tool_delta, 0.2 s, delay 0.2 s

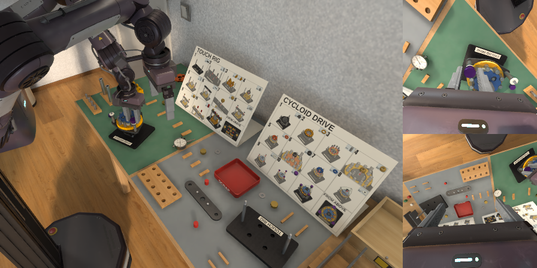R -109 469 629, 0 100 0, -45 0 89, 110. L -275 731 873, 0 100 0, -96 0 29, 31. Base. Camera 869, 0 68 73, 100 0 0

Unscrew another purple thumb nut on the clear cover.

R500500500500500500500 L501500500500500505469 B500500500
